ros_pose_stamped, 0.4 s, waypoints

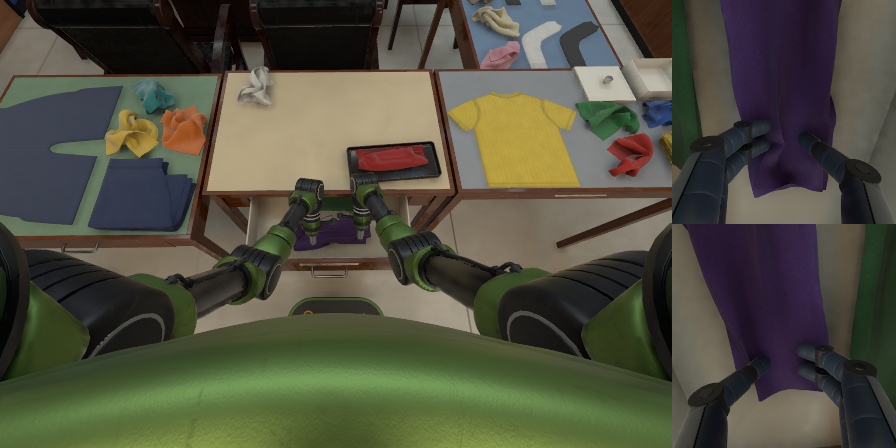R 453 -88 656, 3 0 -100, 100 1 3, 28, tips 0 -23 146, 12 22 147, -12 22 147. L 432 81 659, 3 0 -100, -100 0 -3, 29, tips 0 24 145, 12 -23 146, -12 -23 147. Base. Head 0 69. Camera 90 0 1638, 36 0 -93, 0 -100 0
right_pose: {position: {x: 0.4533, y: -0.0878, z: 0.6561}, orientation: {x: 0.705, y: 0.709, z: 0.011, w: 0.011}}
right_gripper: {position: 0.0280}
right_thumb: {thumb_x: 0.0000, thumb_y: -0.0231, thumb_z: 0.1455}
right_index: {index_x: 0.0115, index_y: 0.0221, index_z: 0.1466}
right_middle: {middle_x: -0.0115, middle_y: 0.0218, middle_z: 0.1467}
left_pose: {position: {x: 0.4318, y: 0.0814, z: 0.6594}, orientation: {x: -0.709, y: 0.705, z: -0.013, w: 0.011}}
left_gripper: {position: 0.0294}
left_thumb: {thumb_x: 0.0000, thumb_y: 0.0237, thumb_z: 0.1454}
left_index: {index_x: 0.0115, index_y: -0.0227, index_z: 0.1465}
left_middle: {middle_x: -0.0115, middle_y: -0.0228, middle_z: 0.1468}
base: {forward: 0.0000, left: 0.0000, turn_left: 0.000}
head: {pan: 0.000, tilt: 1.198}

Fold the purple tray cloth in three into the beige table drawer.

right_pose: {position: {x: 0.4531, y: -0.0879, z: 0.6556}, orientation: {x: 0.705, y: 0.709, z: 0.011, w: 0.011}}
right_gripper: {position: 0.0284}
right_thumb: {thumb_x: 0.0000, thumb_y: -0.0231, thumb_z: 0.1445}
right_index: {index_x: 0.0115, index_y: 0.0229, index_z: 0.1468}
right_middle: {middle_x: -0.0115, middle_y: 0.0219, middle_z: 0.1466}
left_pose: {position: {x: 0.4320, y: 0.1038, z: 0.6590}, orientation: {x: -0.709, y: 0.705, z: -0.013, w: 0.012}}
left_gripper: {position: 0.0295}
left_thumb: {thumb_x: 0.0000, thumb_y: 0.0245, thumb_z: 0.1451}
left_index: {index_x: 0.0115, index_y: -0.0229, index_z: 0.1464}
left_middle: {middle_x: -0.0115, middle_y: -0.0225, middle_z: 0.1468}
base: {forward: -0.0001, left: 0.0000, turn_left: 0.000}
